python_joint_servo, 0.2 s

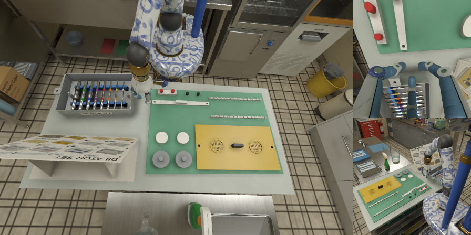R joints 0 16 -17 121 6 43 11, 423 -101 97, 1 -1 -100, 84 -54 1, 31, tips 0 -24 147, 20 12 147, -21 12 147. Torso joints 582. Base. Camera 811 1 732, -42 7 -91, -2 100 8
arm.servo_j([0.001, 0.279, -0.302, 2.113, 0.111, 0.754, 0.194])
arm.gripper.move(0.031)
arm.move_thumb(0.000, -0.024, 0.147)
arm.move_index(0.020, 0.012, 0.147)
arm.move_middle(-0.021, 0.012, 0.147)
torso.move(0.582)
base.move(0.000, 0.000, 0.000)

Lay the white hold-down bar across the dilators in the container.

arm.servo_j([-0.053, 0.252, -0.246, 2.147, 0.093, 0.751, 0.154])
arm.gripper.move(0.032)
arm.move_index(0.021, 0.012, 0.147)
